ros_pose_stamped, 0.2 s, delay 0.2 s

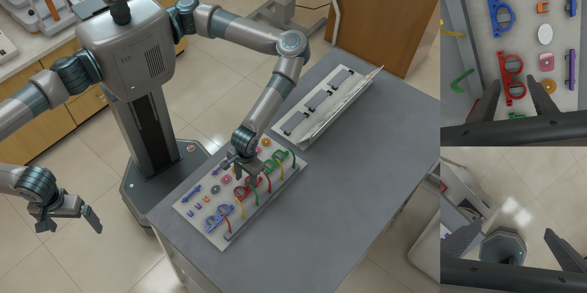R 504 -471 264, 0 1 -100, -64 -77 0, 128. L 594 85 57, 0 0 -100, -99 -17 0, 54. Base. Camera 1179 -359 1316, -50 30 -81, 59 80 -7
right_pose: {position: {x: 0.5038, y: -0.4707, z: 0.2641}, orientation: {x: -0.940, y: 0.342, z: 0.001, w: 0.003}}
right_gripper: {position: 0.1280}
left_pose: {position: {x: 0.5944, y: 0.0850, z: 0.0568}, orientation: {x: 0.765, y: -0.644, z: 0.001, w: 0.001}}
left_gripper: {position: 0.0541}
base: {forward: 0.0000, left: 0.0000, turn_left: 0.000}

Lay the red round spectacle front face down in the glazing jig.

right_pose: {position: {x: 0.5035, y: -0.4706, z: 0.2645}, orientation: {x: -0.940, y: 0.342, z: 0.001, w: 0.003}}
left_pose: {position: {x: 0.5953, y: 0.0848, z: 0.0492}, orientation: {x: 0.764, y: -0.645, z: 0.001, w: 0.001}}
base: {forward: 0.0000, left: -0.0002, turn_left: 0.000}
